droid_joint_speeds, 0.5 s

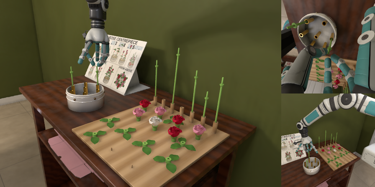R joints -32 67 60 -1 63 82, 609 345 190, -14 -10 -99, 65 -76 -1, 14, tips 0 -16 146, 107 -35 134, 9 11 147, -9 11 147, -105 -34 136. Torso joints 839. Base. Camera 135 -471 418, 63 69 -37, 75 -66 3

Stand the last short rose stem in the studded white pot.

[0.30, -0.32, 0.33, -0.06, -0.08, -0.84, 0.82, 0.000, -0.006, 0.001, 0.000, -0.001, 0.000, 0.002, 0.006, -0.001, -0.003, 0.006, -0.001, -0.006, -0.001, -0.006, 0.000, 0.000, 0.000, 0.000]
